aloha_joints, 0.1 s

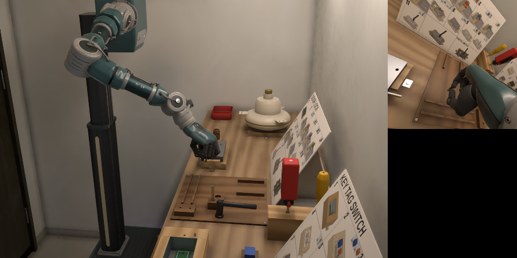R joints -14 77 -19 100 36 -31 52, 435 -447 82, 0 -1 -100, 98 -20 0, 0, tips 18 39 106, 18 57 108, 6 45 62, -10 43 56, -22 42 51. Torso joints 890. Base. Camera 611 -1783 693, -15 93 -35, 99 15 -2
[-0.244, 1.351, -0.333, 1.754, 0.622, -0.547, 0.912, 0.00, 0.018, 0.039, 0.106, 0.018, 0.057, 0.108, 0.006, 0.045, 0.062, -0.010, 0.043, 0.056, -0.022, 0.042, 0.051, 0.890, 0.000, 0.000, 0.000]

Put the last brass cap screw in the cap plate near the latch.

[-0.136, 1.294, -0.410, 1.835, 0.639, -0.595, 0.760, 0.00, 0.018, 0.043, 0.104, 0.019, 0.053, 0.106, 0.006, 0.045, 0.062, -0.010, 0.043, 0.057, -0.022, 0.042, 0.051, 0.890, 0.000, 0.000, 0.000]
